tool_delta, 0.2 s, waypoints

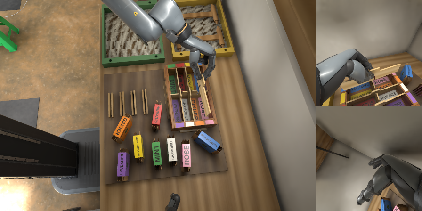R 69 387 -82, 68 0 74, 71 26 -65, 96, tips 17 -13 122, 29 106 124, 6 107 125, -18 107 121. L 142 564 307, 10 80 -59, -99 4 -11, 0, tips 17 -38 123, 24 -55 124, 6 -53 125, -13 -42 57. Camera 722, 0 94 34, 100 0 0

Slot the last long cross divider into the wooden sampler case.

R500499500500500500500 L488494514501500500500t501491496i500505498m500505497r500501500
